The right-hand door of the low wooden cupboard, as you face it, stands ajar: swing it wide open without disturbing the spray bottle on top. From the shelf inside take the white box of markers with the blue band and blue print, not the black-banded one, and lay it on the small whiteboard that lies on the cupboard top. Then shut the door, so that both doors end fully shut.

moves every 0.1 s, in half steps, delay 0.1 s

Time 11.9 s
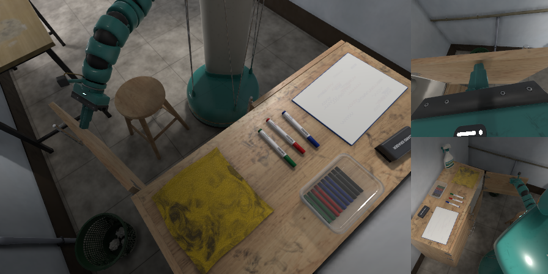C564 R392645330458562433415500553000e432610427

hold
hold
hold
R520496520498498501500
R541496534497498503500
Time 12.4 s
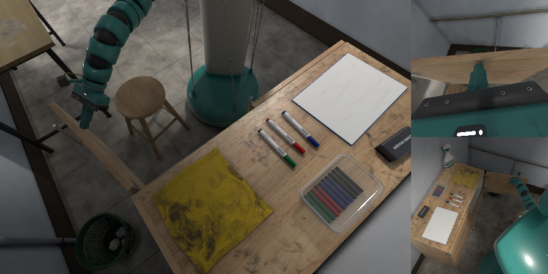C564 R393645330458562433415500553000e432610427

R561516530490494507500
R573540516482490510540
R574560500476488515540
R575566492474486516540e583562530
R566556491479486511540
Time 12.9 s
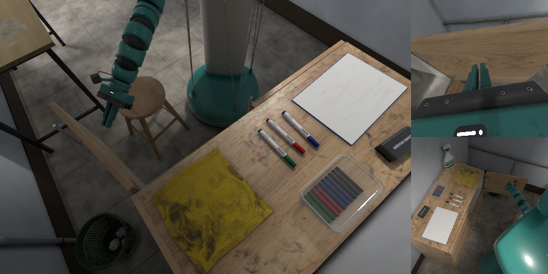C564 R409653334458548423412500547017e442619438

R550540494483488507540
R538534497487490506540
R534532498487492506540
R537534499491492504524
R541530493492488501500
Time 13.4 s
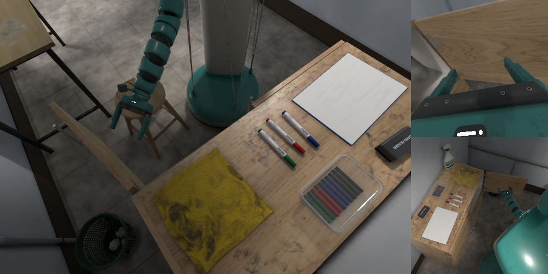C564 R420664332463534414408499539110e459628440

R540528491492486501500
R536526493492488501500
R538526492493488503500
R541526489494484502500
R561536484498474501500
